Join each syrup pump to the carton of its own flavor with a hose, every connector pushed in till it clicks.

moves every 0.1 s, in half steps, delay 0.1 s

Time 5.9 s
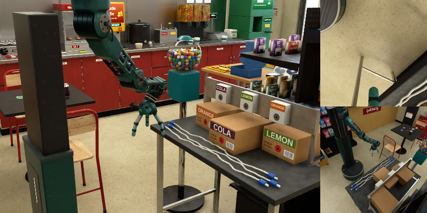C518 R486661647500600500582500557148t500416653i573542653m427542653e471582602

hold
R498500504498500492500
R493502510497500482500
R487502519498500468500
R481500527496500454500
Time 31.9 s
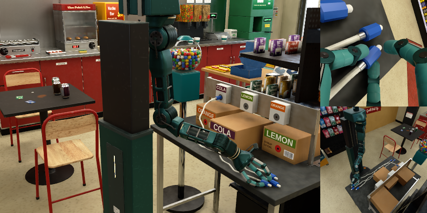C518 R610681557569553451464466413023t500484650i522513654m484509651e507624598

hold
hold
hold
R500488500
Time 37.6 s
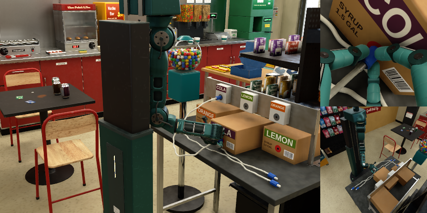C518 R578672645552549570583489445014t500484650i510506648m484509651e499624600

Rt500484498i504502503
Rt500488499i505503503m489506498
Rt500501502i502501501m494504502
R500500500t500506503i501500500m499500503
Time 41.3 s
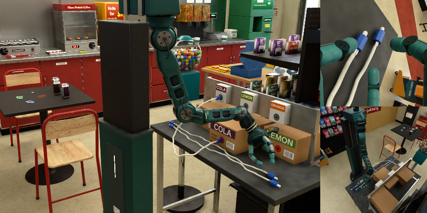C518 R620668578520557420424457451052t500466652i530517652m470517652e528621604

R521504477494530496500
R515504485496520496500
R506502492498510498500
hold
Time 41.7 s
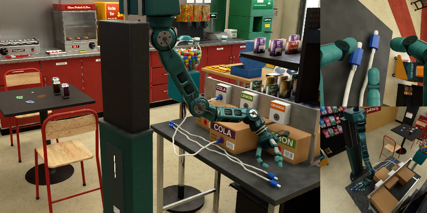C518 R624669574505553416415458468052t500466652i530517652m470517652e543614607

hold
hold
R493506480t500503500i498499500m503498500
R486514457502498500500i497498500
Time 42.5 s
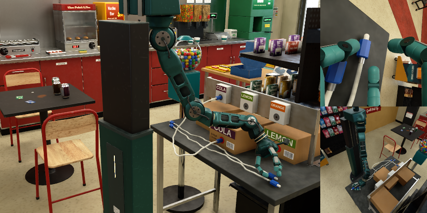C518 R619674560506554416415458467042t500471652i526515652m475514651e538617602

R499528484t500497502i503502502m496503502
R500522492
R500512496
hold
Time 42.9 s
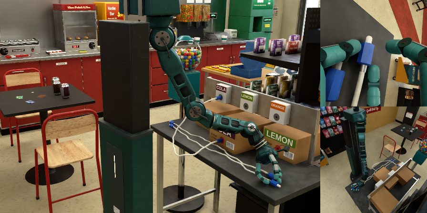C518 R619680557506554416416458467041t500471652i525514652m475514652e539616600

Rt500499500
hold
Rt500503500i497498500m502499500
R500502502t500509500i492496500m507496500
R500504502t500512500i489494500m510494500
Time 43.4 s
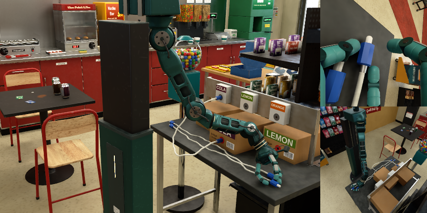C518 R619680557506554416416458467043t500470653i526515653m474515652e539616600

R502506502t500512500i489494500m510494500
Rt500506500i495497500m503498500
R500506502t500502499i498499499m502499499
R498506502t500515491i484491489m520489488
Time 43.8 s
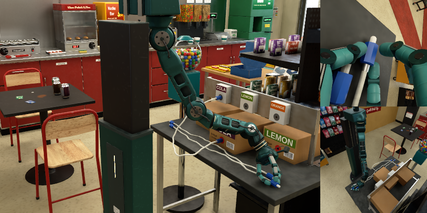C518 R619681557507554416416458466023t500480654i515509653m481511654e540616600

R498506502t500528483i470483476m534481475
Rt500536475i463479465m541476463
Ri468482469m541477463
Rt500535475i470483471
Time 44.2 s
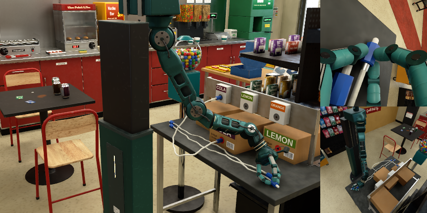C518 R619681557507554416416458467013t500483652i507504647m484509651e540616600

Ri471483472
Ri472484473m539477464
hold
hold
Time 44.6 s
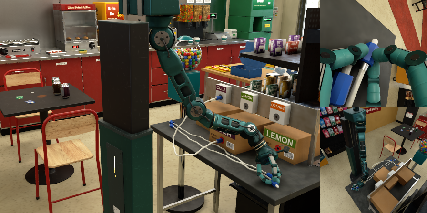C518 R619680557507553416416458467011t500483652i506503646m484509651e540616600

Ri495497498
Ri511506506
Ri516509508
R498506500i519511508
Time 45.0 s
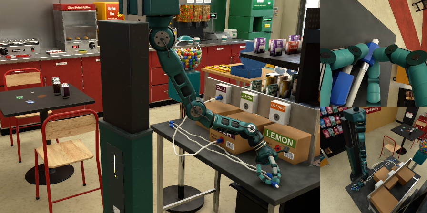C518 R619681557507554416416458466014t500483651i509505649m484509651e540616600

Ri506504502
Ri494497497
hold
hold
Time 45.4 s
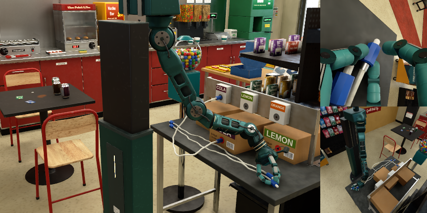C518 R619681557507554416416458466020t500483651i518510652m484509651e540616600

hold
R498492500
R498480500
R502464502500494500500
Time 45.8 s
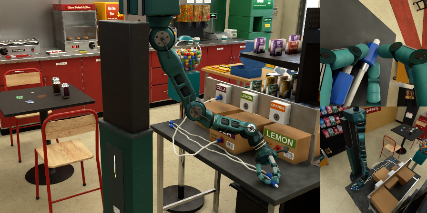C518 R619680557506554416416458466017t500483651i513508650m484509651e540616600

R504456506500488502500
R501456516500478502500
R503460524500468502500
R504470532502460504500
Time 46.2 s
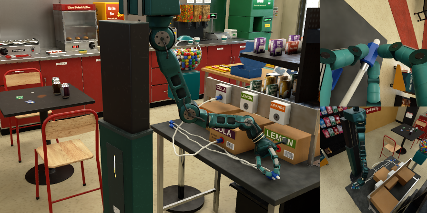C518 R620671560517555418421457456017t500483651i513508650m484509651e533619600

R506480536502458504500
R506488538502456504500
R504494540502454504500
R504498542502452502500
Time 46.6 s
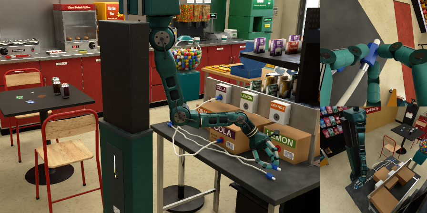C518 R622667568540557428441456432017t500483651i513508650m484509651e523622600

R504500542502452502500
R504502544502452502500
R506502544502452502500
R506504546502452502500
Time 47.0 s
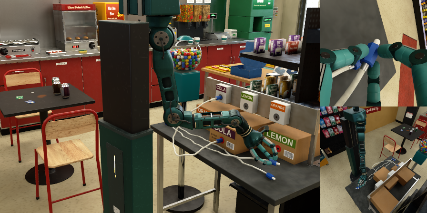C518 R623667579562559448470457415017t500483651i513508650m484509651e516623599

R506506546502450500500
R506508548502446500500
R505508550502446498500
R507508550502446496500
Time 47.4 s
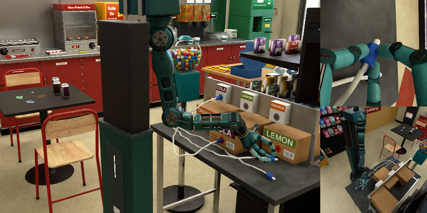C518 R624669590577559476504458410017t500483651i513508650m484509651e515624598

R507508550504444498500
R509508553504444498500
R513508555502446496500
R517510557502450494500
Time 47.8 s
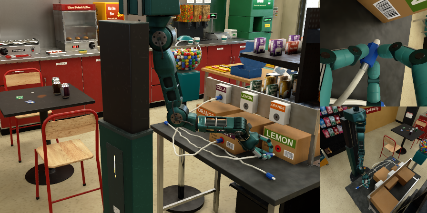C518 R626671603581557510539459417017t500483651i513508650m484509651e521622596

R523510557502458494500
R532506548500474498500
R534502532500488500500
R521500515
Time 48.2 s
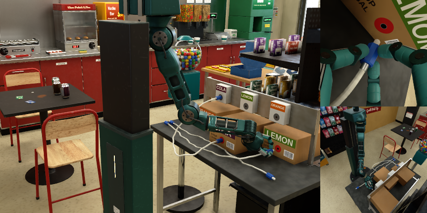C518 R632672614578554531557458430017t500483651i513508650m484509651e532619595

hold
hold
hold
hold
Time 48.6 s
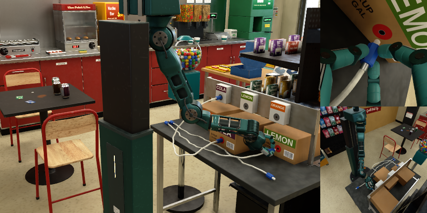C518 R634672615578554532558459430017t500483651i513508650m484509651e536618595

hold
R506500502
R512498507498498500500
R514498507
R512500507500498500500
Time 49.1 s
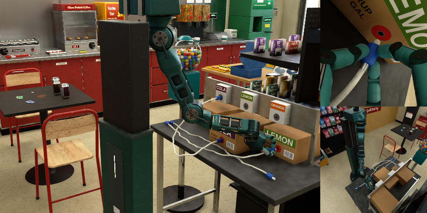C518 R634672616578554532558458430017t500483651i513508650m484509650e537617595

R512500507500498500500
R512500507
R512500509
R515500511
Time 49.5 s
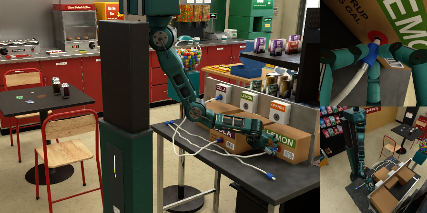C518 R638672617577554533559458431017t500483651i513508650m485509650e540616595

R519498511
R521498513
R525498513
R529496516
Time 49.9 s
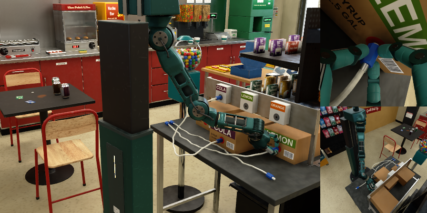C518 R640673619577555533559458431017t500484651i513508650m484509650e544614595

R529496514500500498500
R533494512
hold
hold
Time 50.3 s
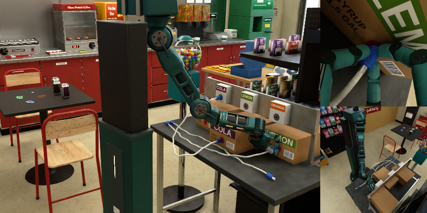C518 R640673620576556533560459431016t500485650i513508650m484509650e546613596

R537494514
R541494516
R541494516
R541494516
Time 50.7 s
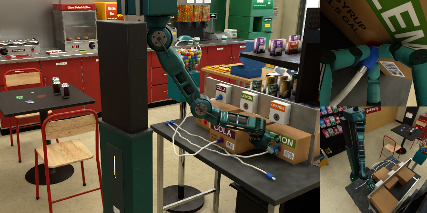C518 R641673620575557533560459431016t500486649i513508650m483510650e547612596

hold
Ri502501502
Ri505503504
R520500507500500496500i507504505
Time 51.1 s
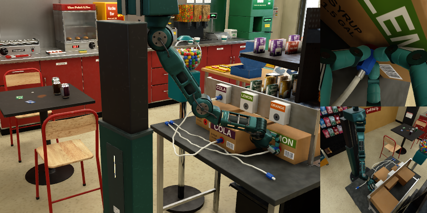C518 R642672621577555533560459431012t500486649i507504647m483510651e548612596

R510502505500500494500i511506506
R506500502502500492500i513507506
R506500502503500490500i515508506
R508498502503500490500
